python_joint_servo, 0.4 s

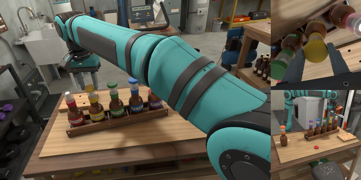R joints -50 4 83 0 93 45, 473 489 217, 0 0 -100, -9 100 0, 41. Camera -32 201 553, 81 18 -56, 15 -98 -8
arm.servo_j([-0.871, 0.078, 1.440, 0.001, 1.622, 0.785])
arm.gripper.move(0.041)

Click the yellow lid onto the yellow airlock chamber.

arm.servo_j([-0.871, 0.078, 1.480, 0.001, 1.584, 0.784])
arm.gripper.move(0.031)
